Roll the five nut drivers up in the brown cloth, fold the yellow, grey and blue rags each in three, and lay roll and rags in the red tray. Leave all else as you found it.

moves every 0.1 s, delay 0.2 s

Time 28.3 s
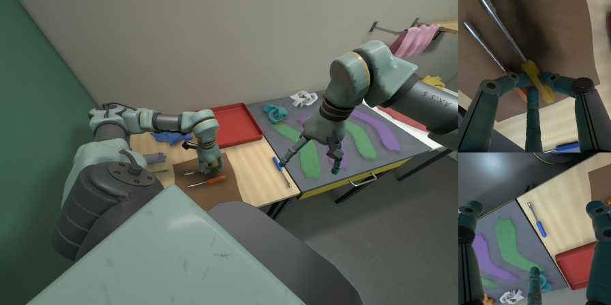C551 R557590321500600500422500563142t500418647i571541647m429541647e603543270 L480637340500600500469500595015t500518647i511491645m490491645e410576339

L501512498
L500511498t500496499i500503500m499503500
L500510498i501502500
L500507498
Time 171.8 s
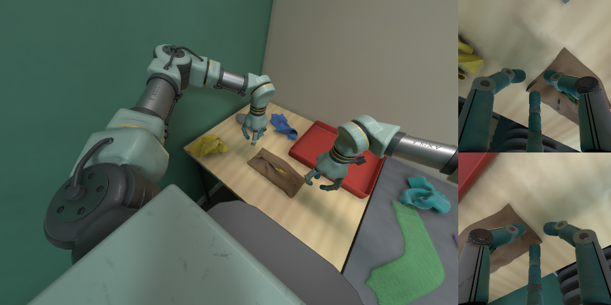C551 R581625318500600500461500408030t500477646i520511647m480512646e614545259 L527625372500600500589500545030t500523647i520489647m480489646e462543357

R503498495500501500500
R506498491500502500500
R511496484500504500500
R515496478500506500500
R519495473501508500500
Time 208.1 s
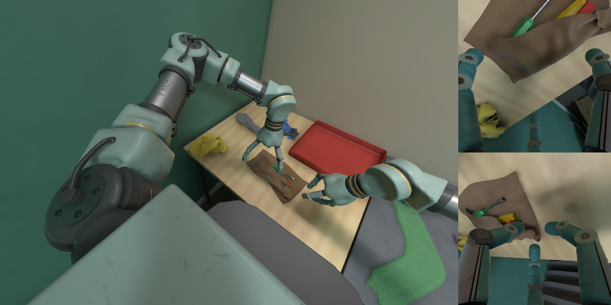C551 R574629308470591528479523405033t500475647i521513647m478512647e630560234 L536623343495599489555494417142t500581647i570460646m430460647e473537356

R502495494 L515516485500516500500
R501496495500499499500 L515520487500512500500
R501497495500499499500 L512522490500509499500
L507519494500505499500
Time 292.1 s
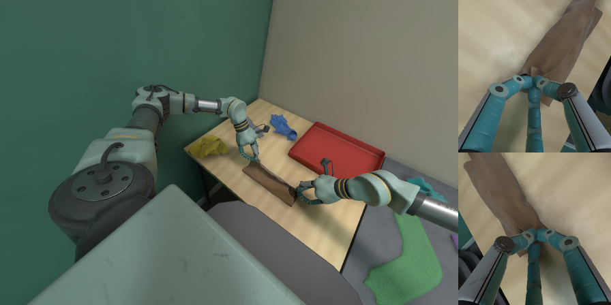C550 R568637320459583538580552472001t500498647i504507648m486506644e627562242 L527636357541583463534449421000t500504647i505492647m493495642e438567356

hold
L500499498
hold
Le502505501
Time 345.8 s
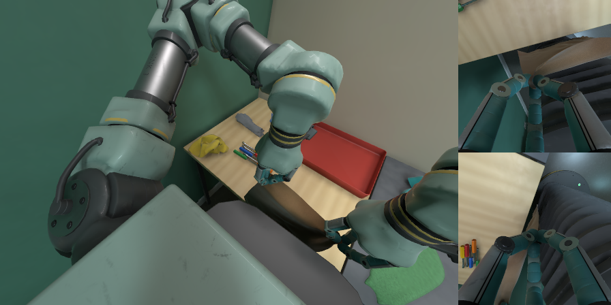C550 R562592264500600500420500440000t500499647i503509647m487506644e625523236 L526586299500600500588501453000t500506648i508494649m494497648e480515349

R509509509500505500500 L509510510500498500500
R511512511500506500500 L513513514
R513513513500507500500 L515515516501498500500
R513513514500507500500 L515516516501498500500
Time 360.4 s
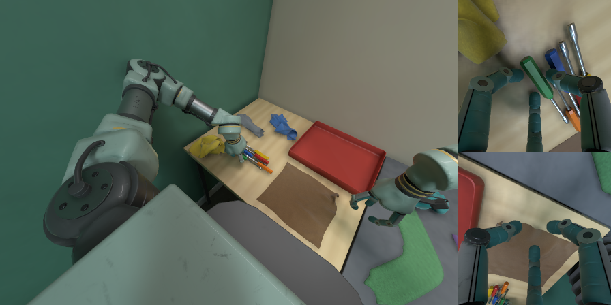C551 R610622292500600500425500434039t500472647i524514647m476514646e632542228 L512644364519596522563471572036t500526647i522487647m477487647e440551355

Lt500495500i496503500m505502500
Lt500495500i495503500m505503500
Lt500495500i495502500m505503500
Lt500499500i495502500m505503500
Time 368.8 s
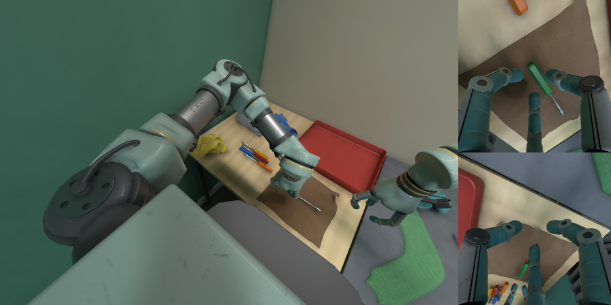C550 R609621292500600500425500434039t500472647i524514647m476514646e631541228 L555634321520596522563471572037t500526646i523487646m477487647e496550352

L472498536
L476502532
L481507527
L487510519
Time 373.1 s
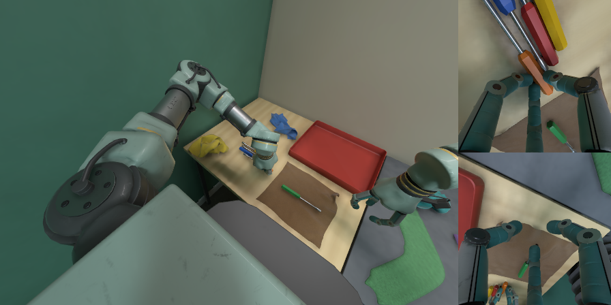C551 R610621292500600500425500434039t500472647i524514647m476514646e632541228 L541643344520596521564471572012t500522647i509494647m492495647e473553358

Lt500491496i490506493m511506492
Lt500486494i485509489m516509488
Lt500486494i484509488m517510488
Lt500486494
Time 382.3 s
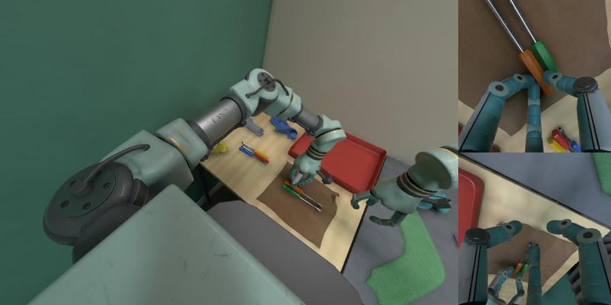C551 R609621292500600500425500434039t500472647i524514647m476514646e631541228 L568641325480596478436471429008t500521646i506495647m495495647e517551340

Lt500501500i511495500m488495500
Li512495500m487494500
Lm489495501
Li504498500m495497500
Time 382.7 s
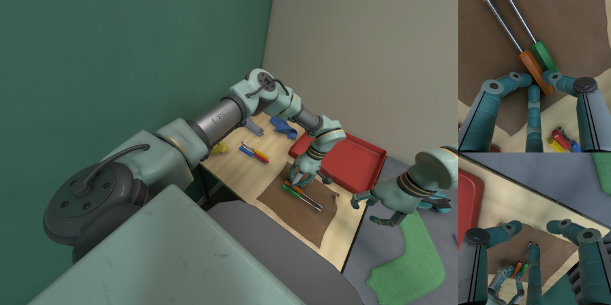C551 R609621292500600500425500434039t500472647i524514647m476514646e631541228 L568641325480596478436471429018t500521647i513492646m488492646e517551340

Lm499500500
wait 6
L499494500t500504500i504498500m496497500
L499488501500499500500
L498482503500496500500t500504500
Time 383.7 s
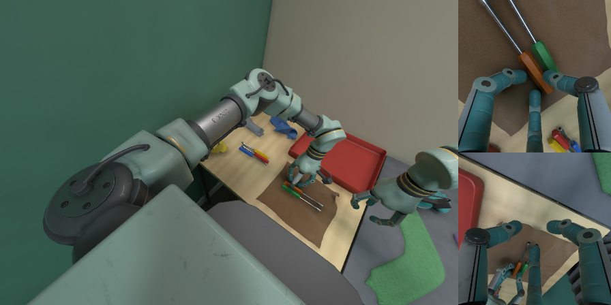C551 R609621292500600500425500434039t500472647i524514647m476514646e631541228 L568641325480596478436471429027t500522646i519489646m481490646e517551340

L496480504501492499500
L492484506501486499500e488487508
L490489507502481499500e486492510
L488493509502478499500e481494512
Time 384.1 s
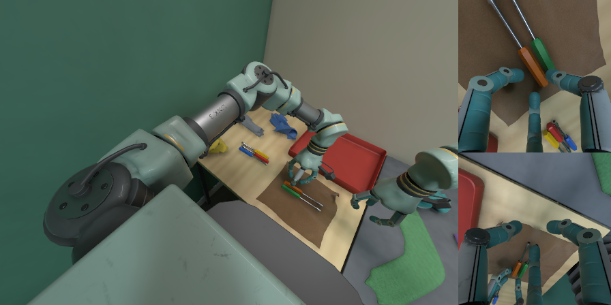C551 R609621292500600500425500434039t500472647i524514647m476514646e631541228 L567636326482596478440471425036t500526647i522487646m478487646e515548341

L488495509502478499500
L488494509502478499500
L489494509502477500500
L489494508502477500500
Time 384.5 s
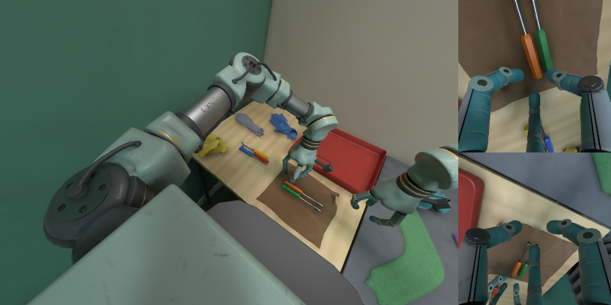C551 R609621292500600500425500434039t500472647i524514647m476514646e631541228 L564634329489597476461474411036t500526647i523487646m477487646e508545345

L489494508502477499500
L488494508502478499500
L488494509502478499500
L488494509502478499500
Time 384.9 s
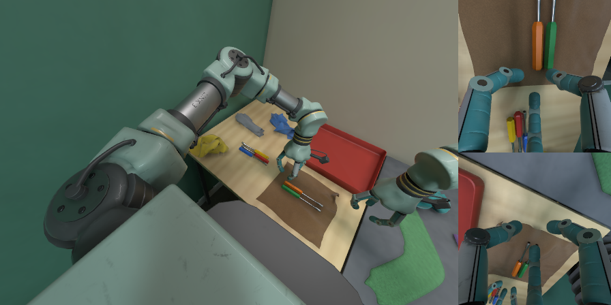C551 R609622292500600500425500434039t500472647i524514647m476514646e631542228 L561632332496597477488477404036t500526647i523487646m477487646e500543349

L488495508503477499500
L487496508503477500500
L487496509503477500500
L486496509503478500500
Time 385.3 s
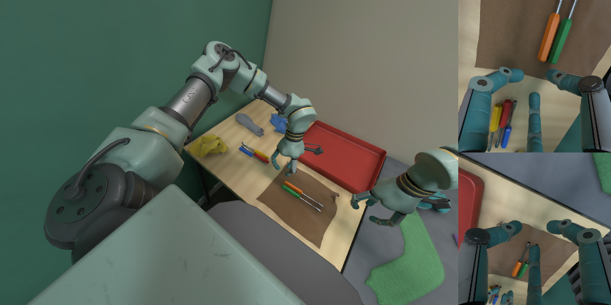C551 R609622292500600500425500434039t500472647i524514647m476514646e632542228 L557631336504598480515480403036t500526647i523487646m477487646e493541352

L486496509503478500500
L486496509503478499500
L486496509503477499500
L486496509503477499500e487493502
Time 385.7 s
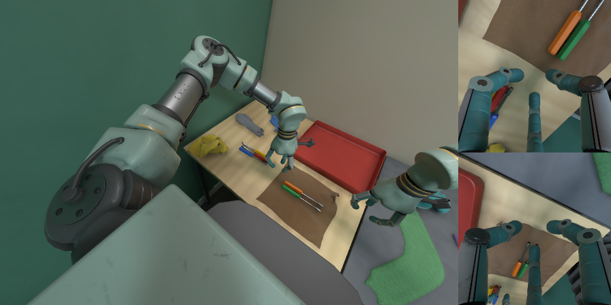C551 R609621292500600500425500434039t500472647i524514647m476514646e632542228 L552630339508599485542483411036t500526647i523487646m477487646e486539354

L486497509503478500500
L487497508503478500500
L487496508502478500500
L486497508502477499500
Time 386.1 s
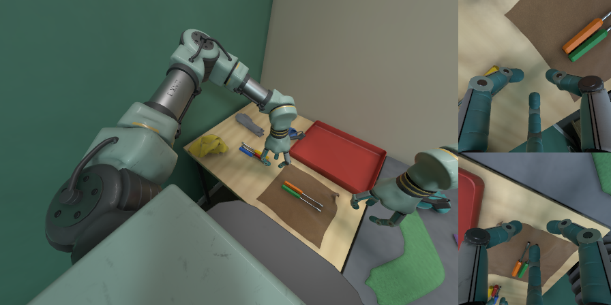C551 R610621292500600500425500434039t500472647i524514647m476514646e632541228 L548629343513599492565486425036t500526647i523487646m477487646e480536355

L485498509502477499500
L485499509501477499500e481509504
L485499509501478499500e481511504
L484500509501478498500e479512504
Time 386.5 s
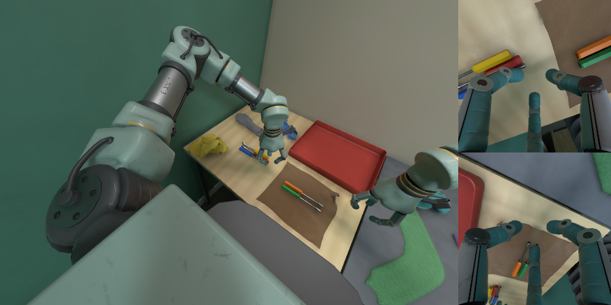C551 R609621292500600500425500434039t500472647i524514647m476514646e632542228 L543628347515599498583487446036t500526647i523487646m477487646e474534356

L484500509501478498500e484505502
L485500509501477498500e484506502
L486500509501477498500e488504501
L485499508501477498500
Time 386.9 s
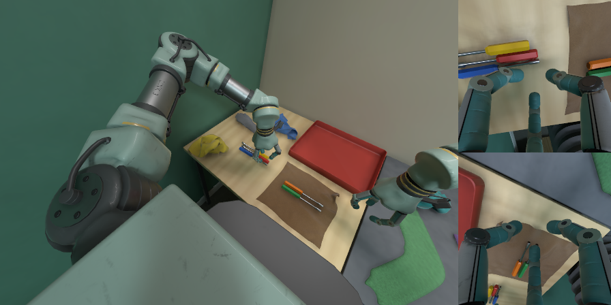C551 R610621292500600500425500434039t500472647i524514647m476514646e632541228 L538629351517599504595485471036t500526647i523487646m477487646e466537357

L485499508501478498500
L485500509501478498500
L486502509500478498500
L486504510499477497500
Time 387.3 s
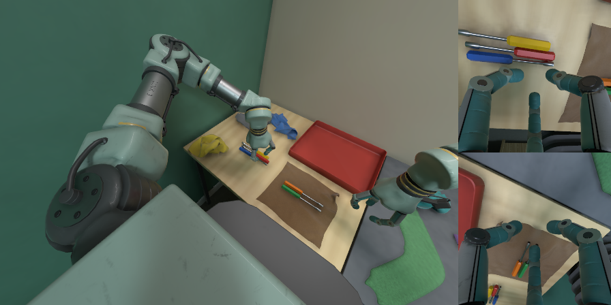C551 R610621292500600500425500434039t500472647i524514647m476514646e632541228 L533629354517598510598483499036t500526647i523487646m477487646e461538357

L486505510499477496500
L486507510499478495500
L486507510499478495500
L486507510499478496500
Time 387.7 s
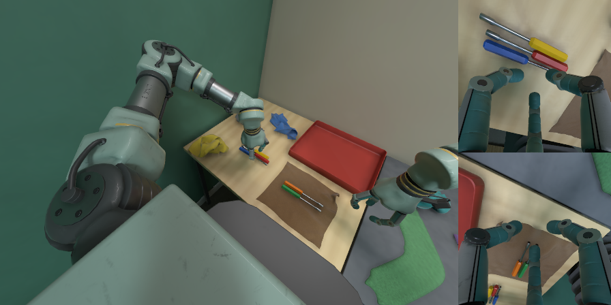C551 R610621292500600500425500434039t500472647i524514647m476514646e632541228 L528631358518597514594479527036t500526647i523487646m477487646e455541357

L486507511499478496500
L486507510499478496500
L487507510499479495500
L489505508499481496500
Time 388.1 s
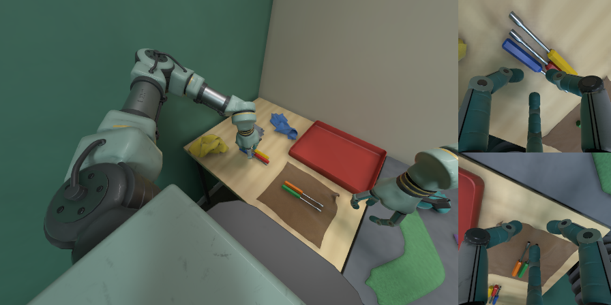C551 R610621292500600500425500434039t500472647i524514647m476514646e632541228 L523634362519597518582475552036t500526647i523487646m477487646e449546357

L490505507500484497500
L493502505500488498500e497504500
L495502503500492498500e498502499
hold
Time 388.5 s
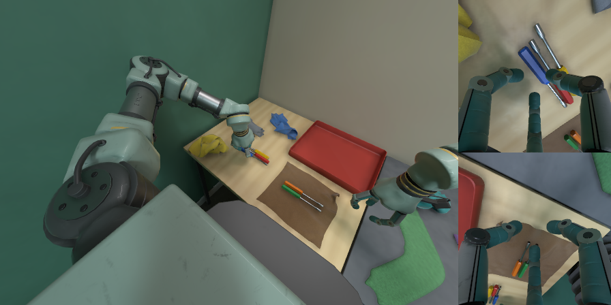C551 R610621292500600500425500434039t500472647i524514647m476514646e632541228 L519636366519596521566472569036t500526647i523487646m477487646e444549356

hold
hold
hold
hold
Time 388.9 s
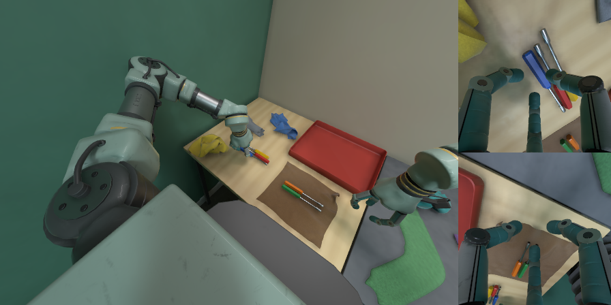C551 R610621292500600500425500434039t500472647i524514647m476514646e632541228 L518637367519596522562471573036t500526647i523487646m477487646e443550356

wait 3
L501499498
hold
hold
L500498499
hold
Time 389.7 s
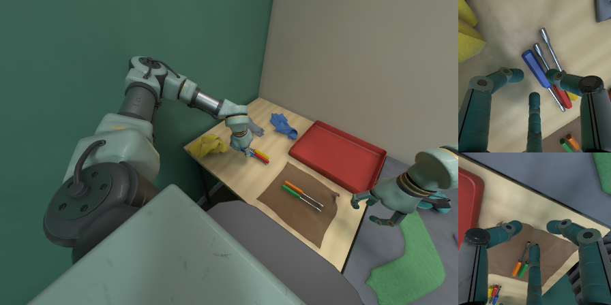C551 R610621292500600500425500434039t500472647i524514647m476514646e632541228 L518637366519596522563471572036t500526647i523487646m477487646e443550356

hold
L500502500
L501506501
L501510502
L502511503
L501511502
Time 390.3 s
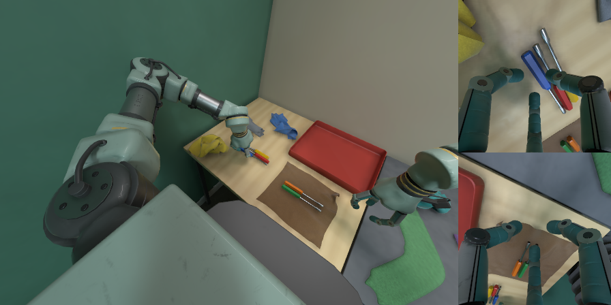C551 R610621292500600500425500434039t500472647i524514647m476514646e632541228 L519638367519596522563471572036t500526647i523487646m477487646e444550356

L501509502
hold
L501501499
hold
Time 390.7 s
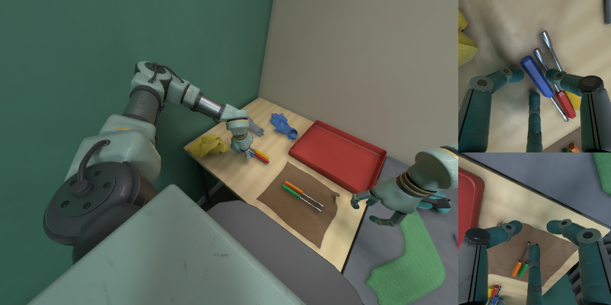C551 R610621292500600500425500434039t500472647i524514647m476514646e632541228 L519642368519596522563471572036t500526647i523487646m477487646e445553356

hold
hold
Lt500496500i497501500m503502500
Lt500495500i496502500m504502500
Lt500495500m504502500
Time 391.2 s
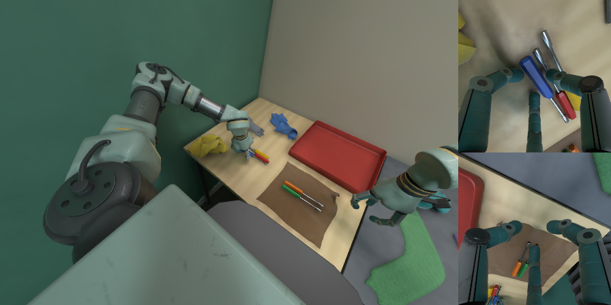C551 R610621292500600500425500434039t500472647i524514647m476514646e632541228 L519643368519596522563471572036t500526647i523487646m477487646e445553356

Lt500495500i496502500m504502500
Lt500495500i496502500m504503500
Lt500495500m504503500
Lt500501500i496502500m504503500
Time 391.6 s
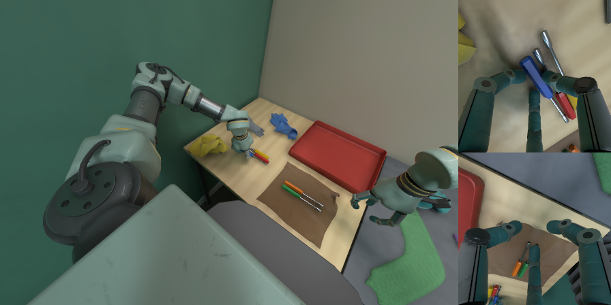C551 R610621292500600500425500434039t500472647i524514647m476514646e632541228 L519643368519596522563471572025t500520647i518490646m482489647e445553356

L499499499t500501500i496503500m504503500
Li496503500m505503500
Li496503500m505503500
Li496503500m505503500
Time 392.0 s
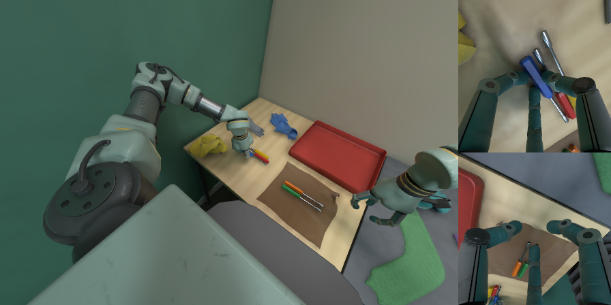C551 R610621292500600500425500434039t500472647i524514647m476514646e632541228 L519643368519596522563471572020t500520647i514491647m486492647e445553357

Li495503500m506504499
Li495503500m506504499
Li495503499m506504499
Li495504499m506504499
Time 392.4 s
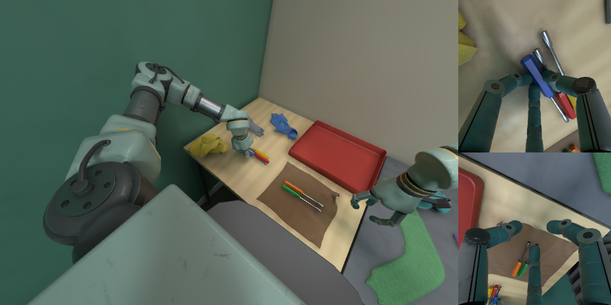C551 R610621292500600500425500434039t500472647i524514647m476514646e632541228 L519643368519596522563471572014t500521647i510494647m490494648e445553357

Lt500496499i498502499m503502499
Lt500491496i492505495m509506494
Lt500485493i485509489m515510488
Lt500482491i481512486m519512485
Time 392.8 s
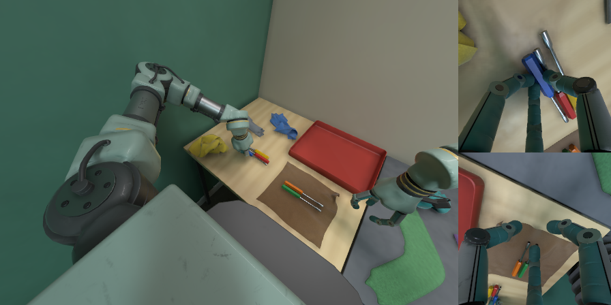C551 R610621292500600500425500434039t500472647i524514647m476514646e632541228 L519643368519596522562471572010t500521648i508495647m493495648e445553357

hold
Lt500484493
hold
Li483512487m517513487
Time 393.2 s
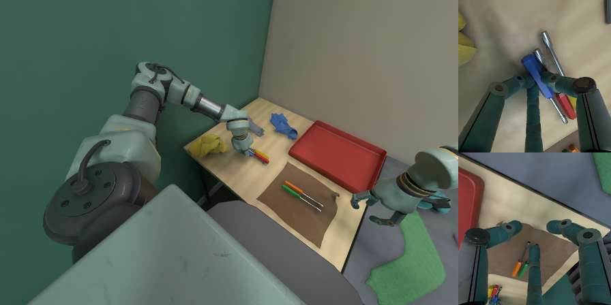C551 R610621292500600500425500434039t500472647i524514647m476514646e632541228 L519643368519596522562471572007t500518646i506494646m495494647e445553356

Lt500490496i488509491m512510491
Lt500495498i494506495m506507495
Li495506496
hold
Lt500494498i494506496
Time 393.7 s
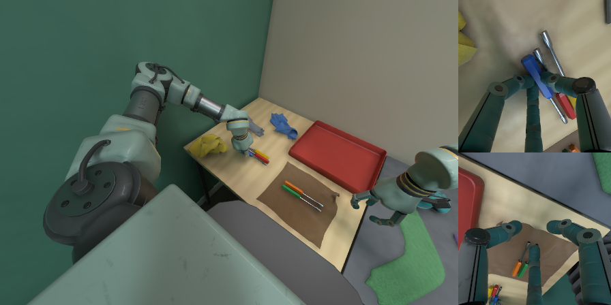C551 R610621292500600500425500434039t500472647i524514647m476514646e632541228 L519643368519596522562471572007t500518646i506494646m495494647e445553357

L500498499m506506496
L499494498
L498489496
L498483490
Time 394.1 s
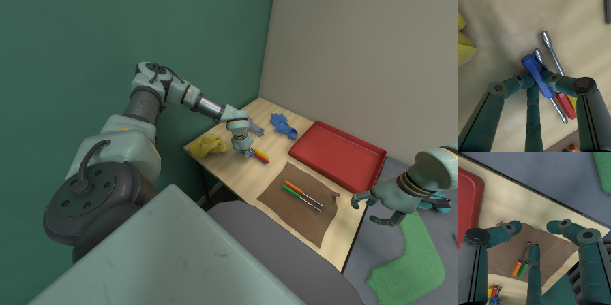C551 R610621292500600500425500434039t500472647i524514647m476514646e632541228 L519643368519596522562471572008t500519646i506494646m495494647e445553356

L501479482
L510481472
L519486463e525493504
L526491456e538494505
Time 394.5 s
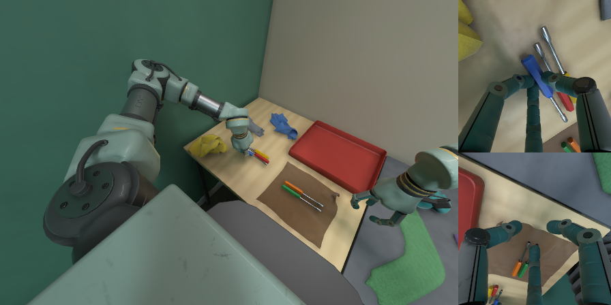C551 R610621292500600500425500434039t500472647i524514647m476514646e632541228 L519638365519596522563471572008t500519646i506494646m494494647e444551356

L528493454
L529494453
L529495453
L531497454
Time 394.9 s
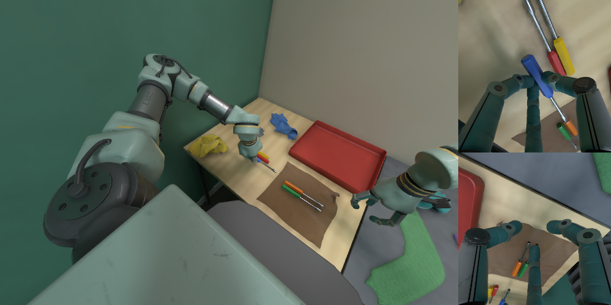C551 R610621292500600500425500434039t500472647i524514647m476514646e632541228 L527634352519596522563471572008t500519646i506494646m494494647e454549358

L532499455
L533501456499501500500e556507492
L533502456e557506489
L533502458500501500500
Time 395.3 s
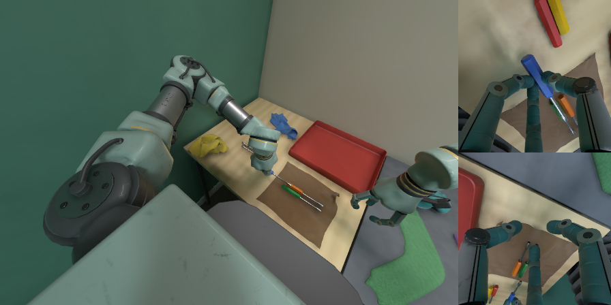C551 R610621292500600500425500434039t500472647i524514647m476514646e632541228 L538634335519596522562471572008t500519646i506494646m494494647e472550358

L531503459500501500500
L527503466
L523504472
L516504481
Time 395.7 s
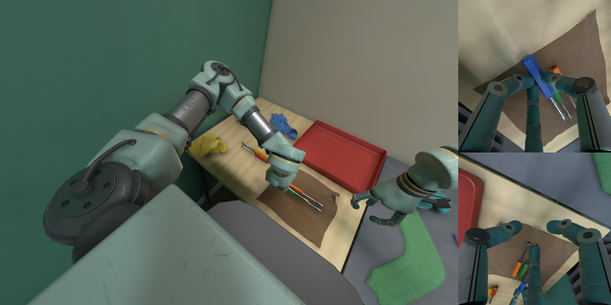C551 R610621292500600500425500434039t500472647i524514647m476514646e632541228 L550635320519596522563471572008t500519646i506494646m494494647e492552353

L511504487
hold
hold
hold
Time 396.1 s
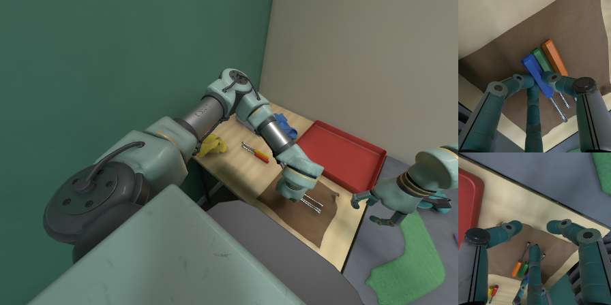C550 R609621292500600500425500434039t500472647i524514647m476514646e631541228 L557637312519596521564471572008t500519646i506494646m494494647e502555349

hold
hold
hold
L498499500
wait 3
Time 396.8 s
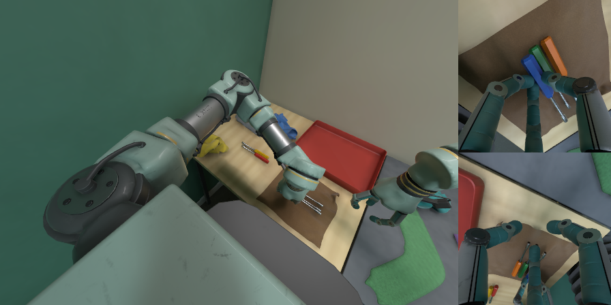C551 R609621292500600500425500434039t500472647i524514647m476514646e631541228 L558637312519596521564471572008t500519646i506494646m494494647e503555348

L499501500
L499504500500499500500
L499508500
L499509499500498500500
L499509499
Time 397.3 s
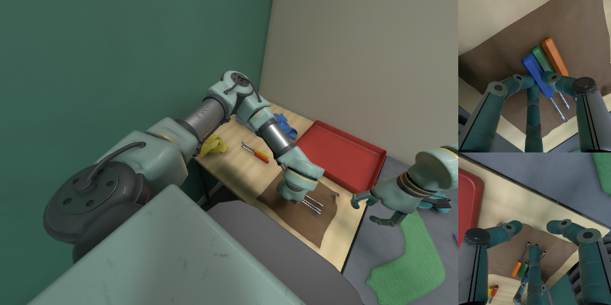C551 R609621292500600500425500434039t500472647i524514647m476514646e631541228 L558638312519596521563471572008t500519646i506494646m494494647e503556348

L499507500
L499504500
hold
hold
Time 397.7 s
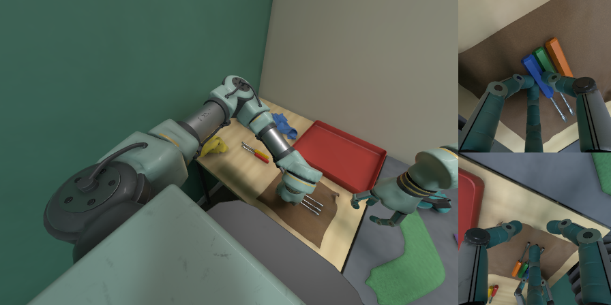C551 R609621292500600500425500434039t500472647i524514647m476514646e631541228 L558641312519596522562471573008t500519646i506494646m494494647e503559348

hold
Lt500495498i496505497m504505496
Lt500498499i503501499m497501498
Lt500502500i511496500m489496500
Lt500504500i513495500m486495500
